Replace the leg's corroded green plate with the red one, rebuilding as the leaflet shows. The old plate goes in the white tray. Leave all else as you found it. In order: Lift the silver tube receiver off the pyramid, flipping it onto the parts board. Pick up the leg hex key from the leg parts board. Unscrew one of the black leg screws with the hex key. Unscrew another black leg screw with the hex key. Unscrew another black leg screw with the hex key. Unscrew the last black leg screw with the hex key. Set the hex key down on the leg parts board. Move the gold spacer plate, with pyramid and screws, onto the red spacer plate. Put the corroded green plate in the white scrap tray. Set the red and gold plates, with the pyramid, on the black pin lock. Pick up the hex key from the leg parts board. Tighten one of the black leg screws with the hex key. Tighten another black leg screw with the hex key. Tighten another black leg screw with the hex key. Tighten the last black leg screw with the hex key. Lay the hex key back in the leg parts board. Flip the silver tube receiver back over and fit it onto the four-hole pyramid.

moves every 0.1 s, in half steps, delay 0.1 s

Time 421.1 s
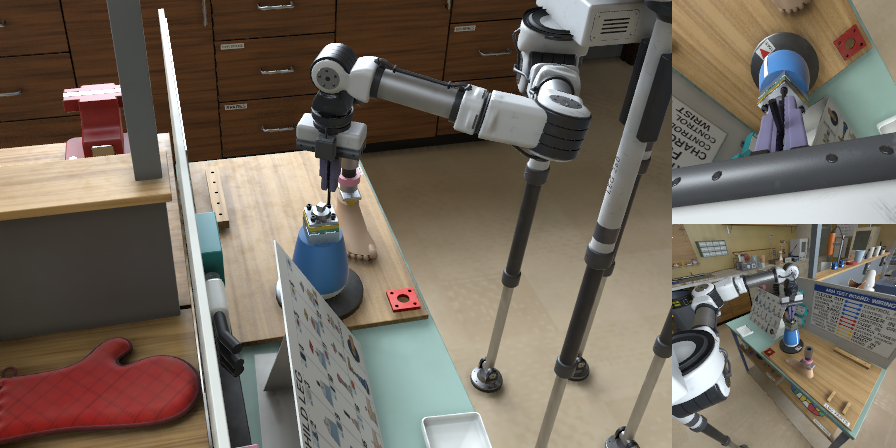C539 R504711534499600501596501473004e592667514

hold
R498504500502452498500
R498504500502402498500e499484504
R498504500502374498500
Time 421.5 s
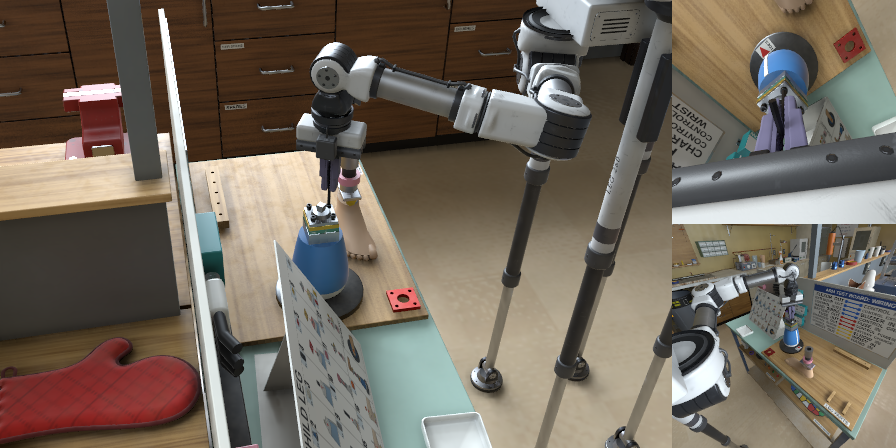C539 R504711534500600502600501493004e592665514

R500502500500374500500e507472506
R500502500500374500500e507468508
R498502500500372498500
R498502500500372498500e500468510
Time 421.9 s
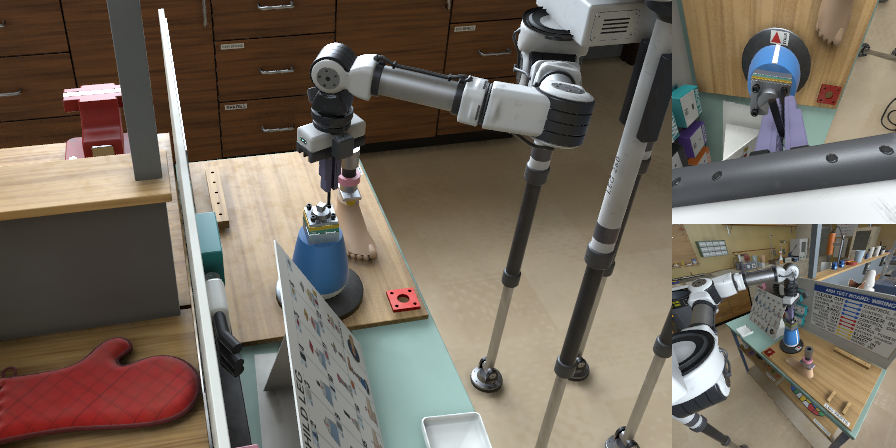C539 R504711534499600501561499579004e593660516

R498502500502374498500
R500502500500374500500e503490503
R500502498502374500500
R500502500502372498500e500498500
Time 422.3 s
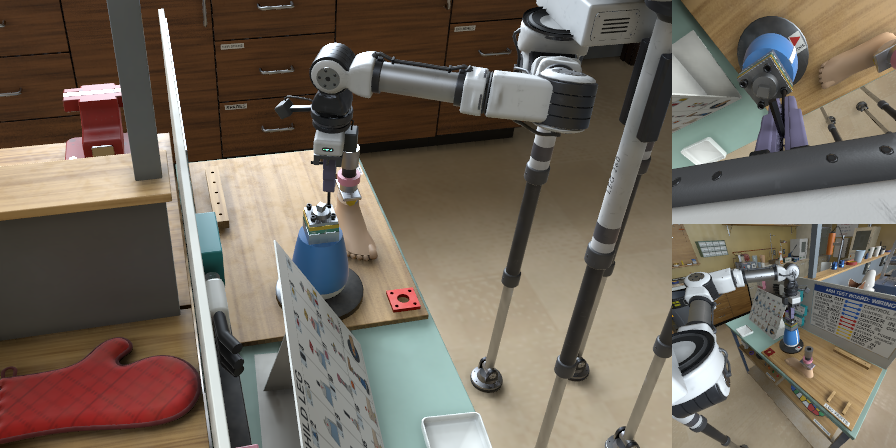C539 R504711534499600501479499598004e594657517

R498502500502372498500e498502500
R498502500500374498500
R500502500500374498500e500506498
R500502500500374500500
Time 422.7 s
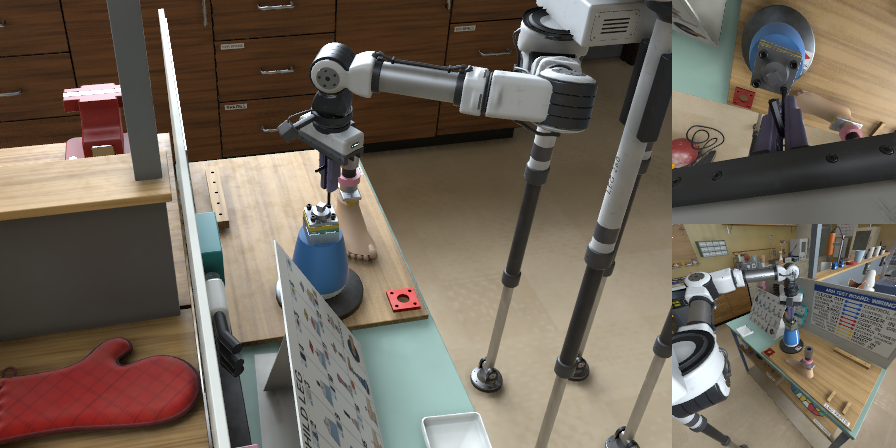C539 R504711534500600501412499547004e593656517

R500502500502372500500
R500502500502372500500e500504498
R500502500502372498500
R500502500502374498500e501484506
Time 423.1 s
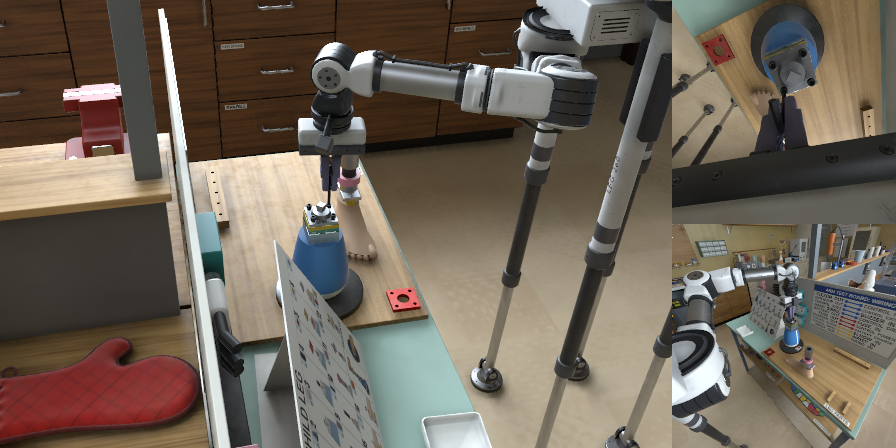C539 R504711534499600501404500472004e594656517

R500500500502382500500
R500492500500422500500
R498484500500474500500
R498484500500540500500
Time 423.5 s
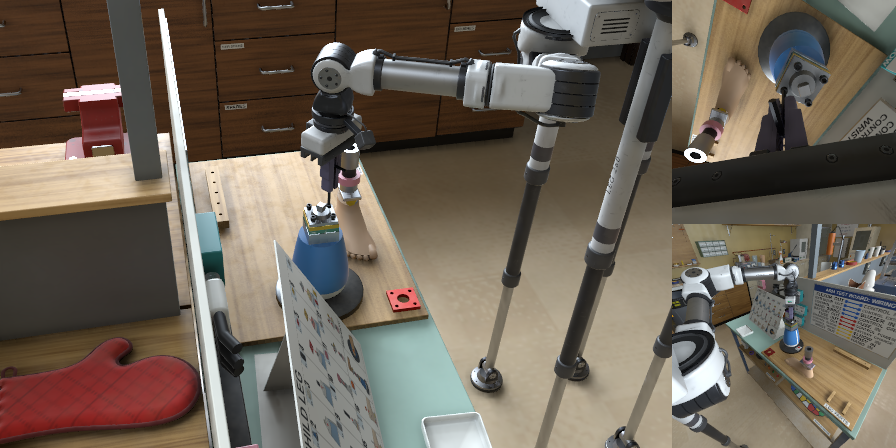C539 R504710534499600502442501419004e594652518

R500494500500590500500e497518493
R500500500498616500500
R500500498498620502500
R500500500500620502500e496534489
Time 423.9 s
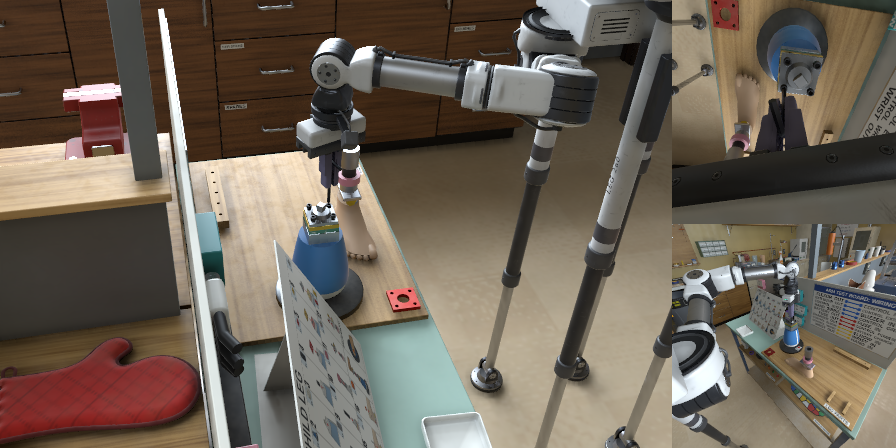C539 R504709534500600501406500466004e593657516

R500502500500620500500
R500500500498620500500e495514497
R498500502498620502500e497512497
R500500500498620502500e497512497
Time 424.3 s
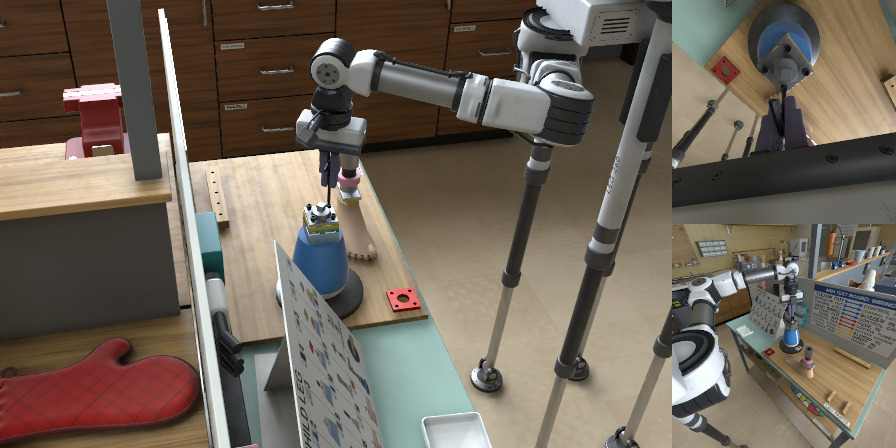C539 R504709534499600501416499555004e593661515

R500504502500614500500
R500506500500582500500
R500508500500546500500
R500510500500518500500
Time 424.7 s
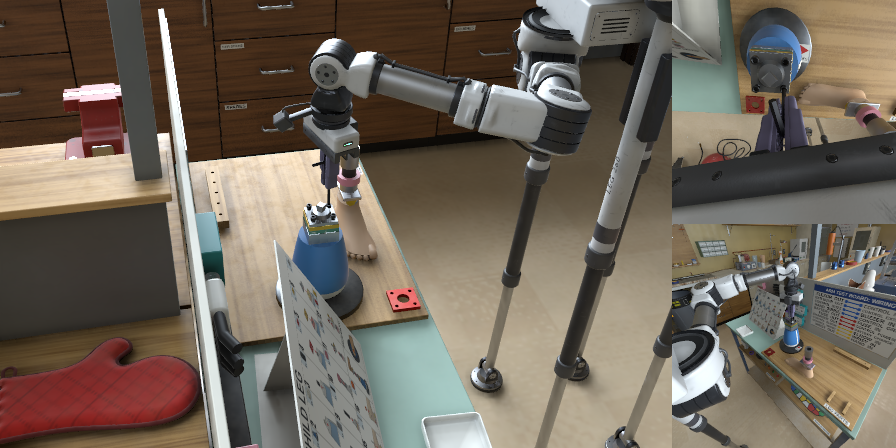C539 R504710534500600502461498592004e592666514

R500512500500506500500e500500500
R500508500
hold
hold
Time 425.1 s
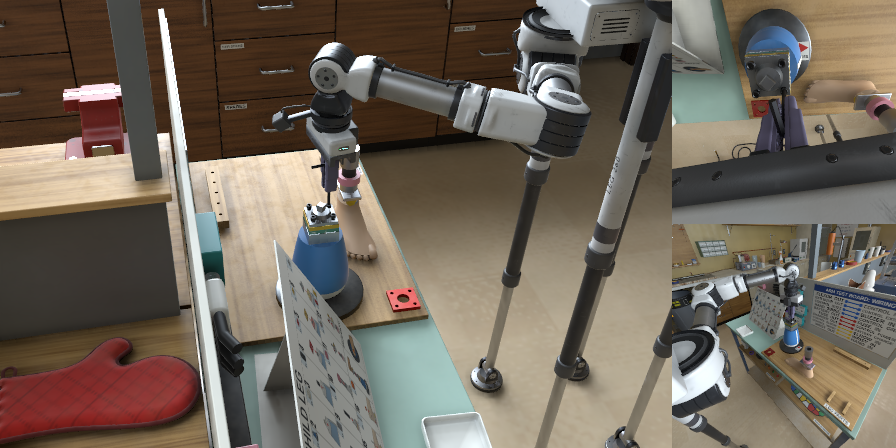C539 R504711534499600501464498593004e592666514

R500504500500452500500
R500504500500404500500e505482503
R500504500502376498500
R500502498502372498500e505470507
